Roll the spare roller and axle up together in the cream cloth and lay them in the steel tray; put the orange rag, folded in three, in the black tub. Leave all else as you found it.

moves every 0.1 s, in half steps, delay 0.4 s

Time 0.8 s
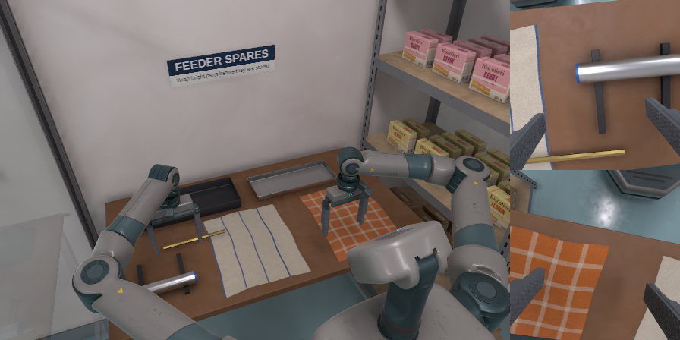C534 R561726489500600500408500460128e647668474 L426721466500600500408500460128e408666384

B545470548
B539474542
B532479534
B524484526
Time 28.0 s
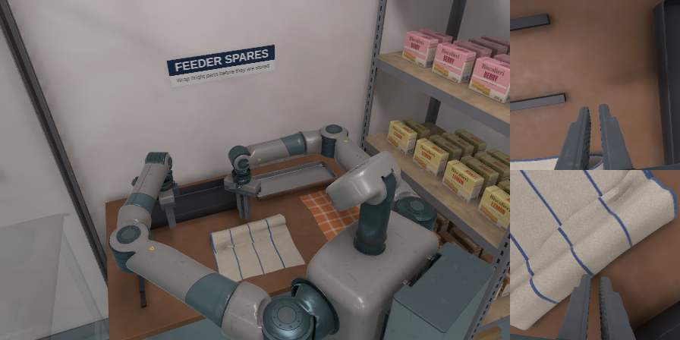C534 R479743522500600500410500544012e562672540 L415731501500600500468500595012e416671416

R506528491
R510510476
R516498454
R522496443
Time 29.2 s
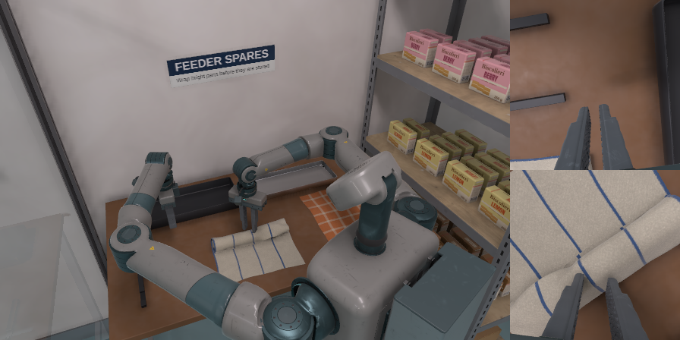C534 R484746507500600500410500544029e562674540 L415731501500600500468500595012e417671416

R519488454499500499500e490494496
R512472473
R505470489
hold
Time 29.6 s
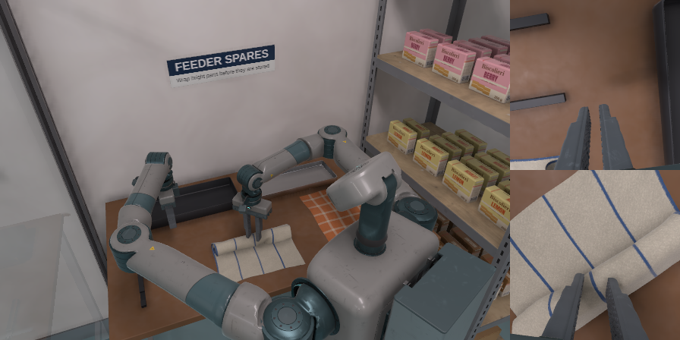C534 R488745495499600501410499544029e560673540 L415731501500600500468500595012e417671416

hold
hold
hold
R489496534
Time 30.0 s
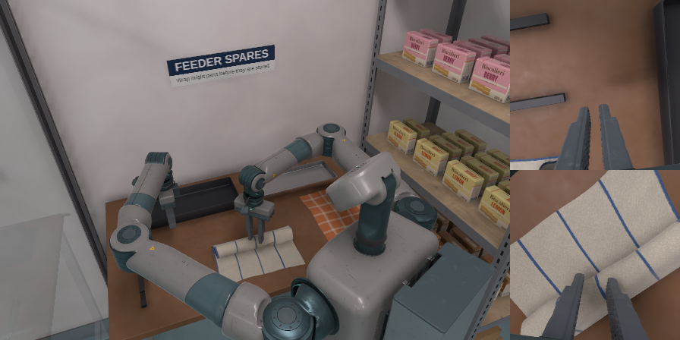C534 R489742491500600500410500544029e559670539 L415731501500600500468500595012e417671416

R478494571
R472500598
R473510597
R483526564
R493536527
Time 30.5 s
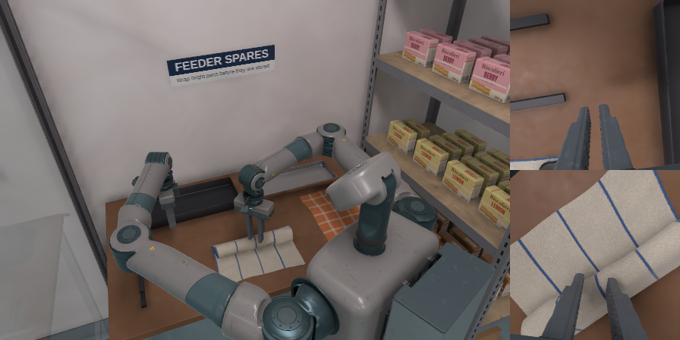C534 R489742492500600500410500544029e559670539 L415731501500600500468500595012e417671416

R506528491
R511510472
R516498454
R519494443
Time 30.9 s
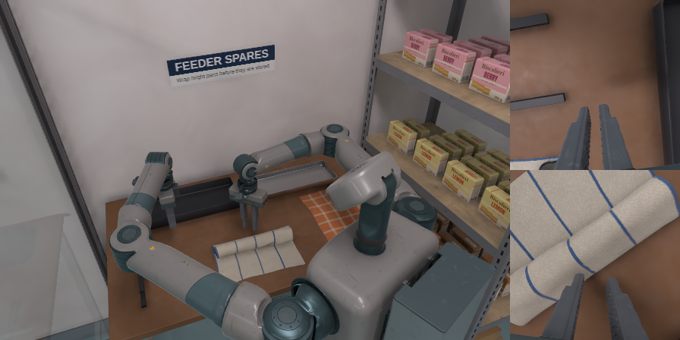C534 R484743509500600499410501544029e563672540 L415731501500600500468500595012e417671416

R522496437
R523498433
R523502433e480500492
R524504435e480500492
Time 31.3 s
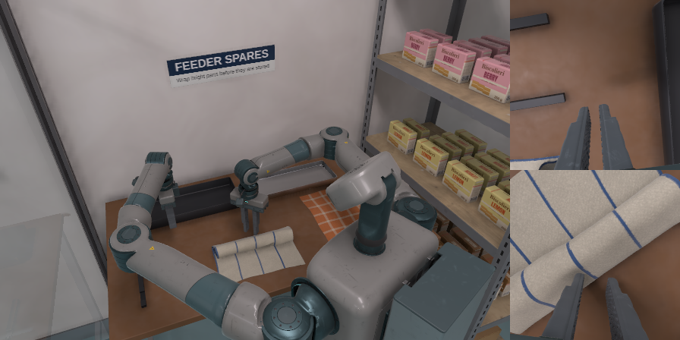C534 R485747505500600500410500544029e562674541 L415731501500600500468500595012e416671416

R524504435e480496492
R524504435e480500492
R526504433
R524502437
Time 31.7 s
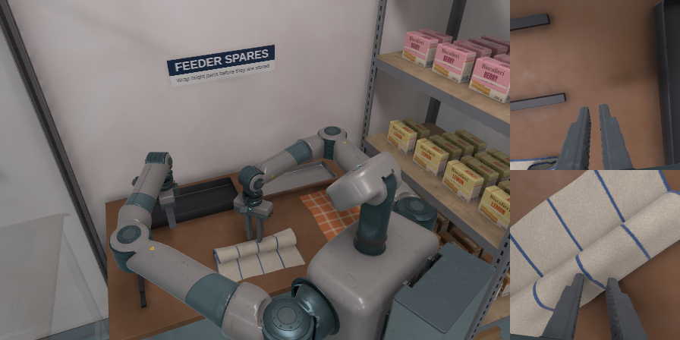C534 R489746494500600500410500544029e560673540 L415731501500600500468500595012e417671416

R519486454
R510470479
R493466524
R477478567
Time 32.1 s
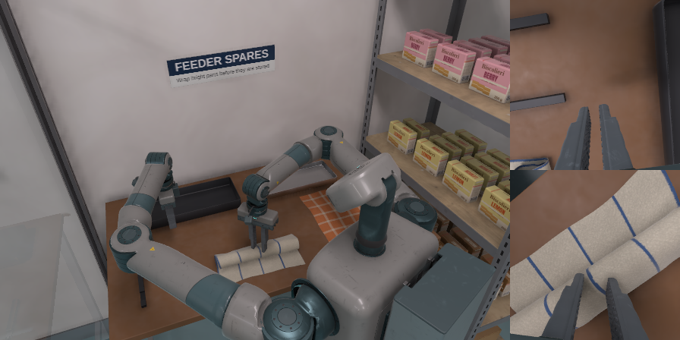C534 R493746482499600500410499544029e556672538 L415731501500600500468500595012e417671416

R470498594
R470512597
R481526565
R493536524
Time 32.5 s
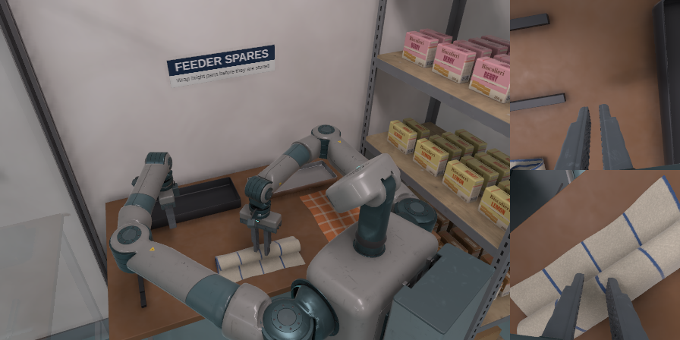C534 R494742478500600500410500544029e555670537 L415731501500600500468500595012e417671416

R504528490
R509510470
R516496454
R520494445e480494492
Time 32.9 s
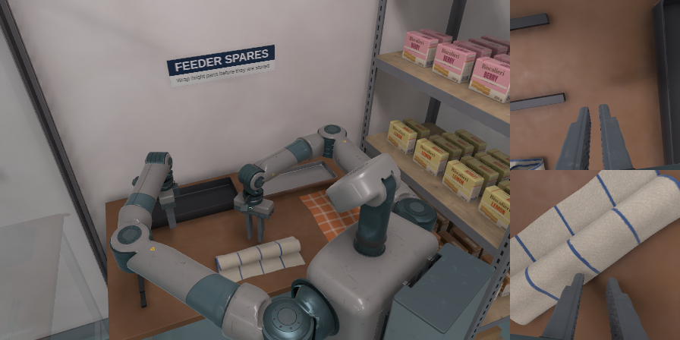C534 R489743494500600499410501544029e560672540 L415731501500600500468500595012e417671416

R523496436e479492490
R523500433
R526504433
R524506435
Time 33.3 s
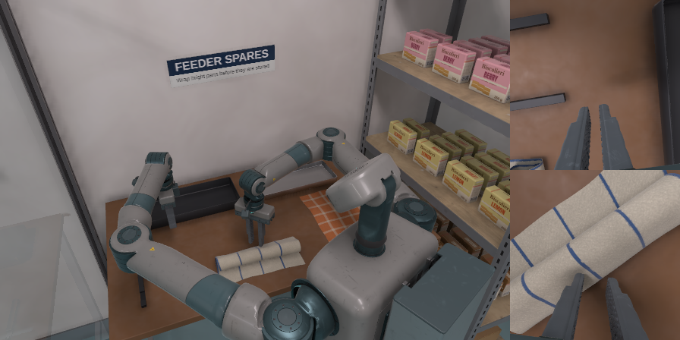C534 R490747491500600500410500544029e559674539 L415731501500600500468500595012e417671416

R524508435
R526508436
R527508435
R526504439
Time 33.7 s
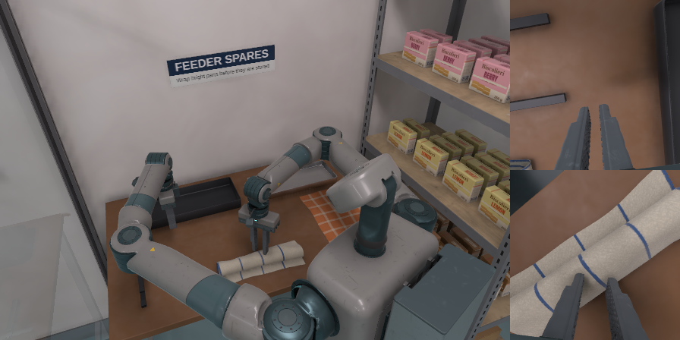C534 R494745479500600500410500544029e555672537 L415731501500600500468500595012e417671416

R519486454
R511470474499502499500
R504468493499510499500
R499478507500518500500
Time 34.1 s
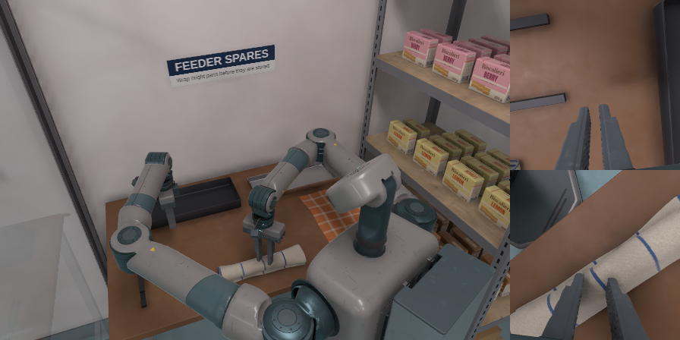C534 R497746468499600500410499544029e549672534 L415731501500600500468500595012e417671416

R497490517500528500500
R495492523500534500500
R493492524500536500500
R492490526500538500500
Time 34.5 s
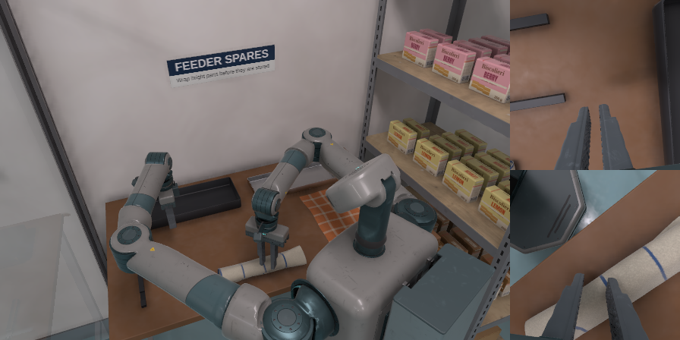C534 R499742462500600500411500546029e546670532 L415731501500600500468500595012e417671416

R493490524500538500500
R495492523500536500500
R496494516500524500500
hold
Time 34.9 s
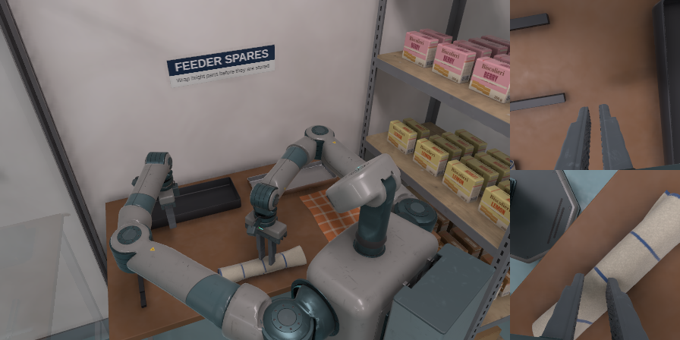C534 R498740466500600500422500562029e548669534 L415731501500600500468500595012e417671416

hold
hold
hold
hold
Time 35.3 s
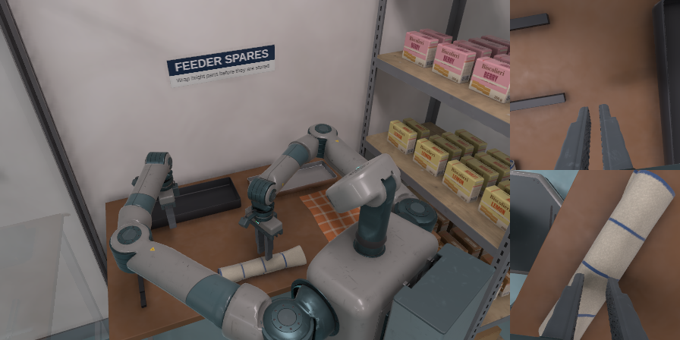C534 R497739470500600500437500578029e551668535 L415731501500600500468500595012e417671416

hold
hold
hold
hold
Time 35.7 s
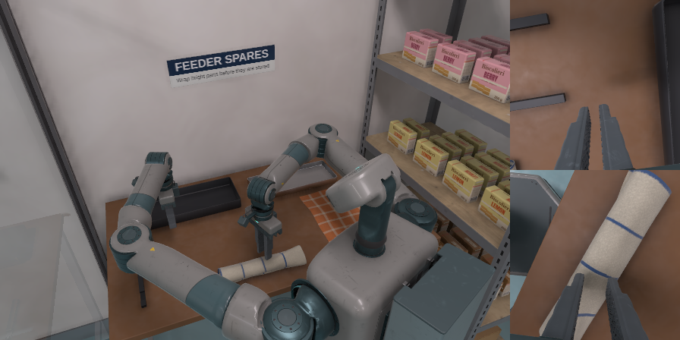C534 R497739470500600500438500578029e551668535 L415731501500600500468500595012e417671416

hold
hold
hold
hold
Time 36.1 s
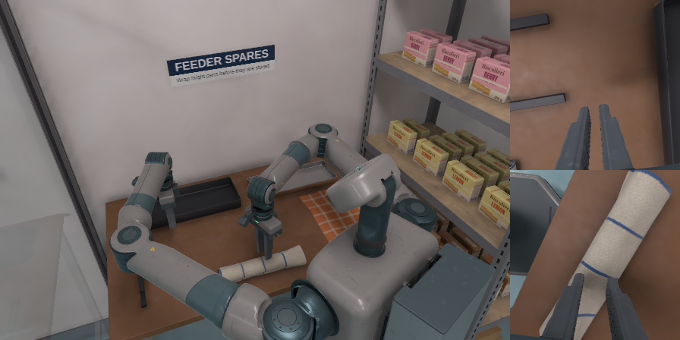C534 R497739470500600500438500578029e551668535 L415731501500600500468500595012e417671416

hold
R501498499500500500540
R501498499500500500540
R501498499501500501540
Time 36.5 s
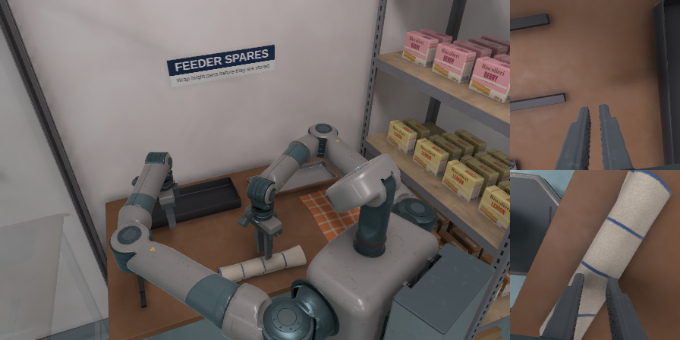C534 R497739470500600500438500578029e551668535 L415731501500600500468500595012e417671416

R501498499501500501519
hold
hold
R501500499500506500500
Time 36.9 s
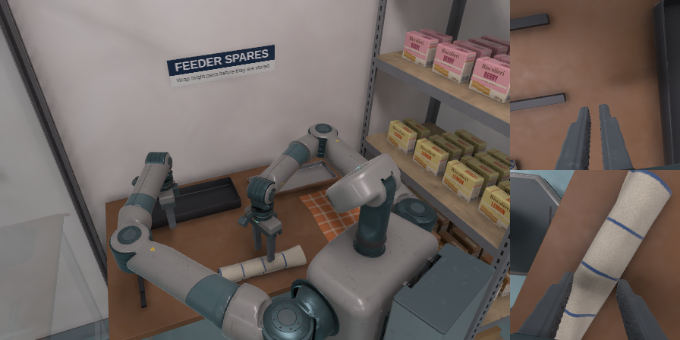C534 R497739470500600500438500578069e551668535 L415731501500600500468500595012e417671416

R499504499500516500500
R494508500500528500500
R493510502500536500500
R490514502500540500500
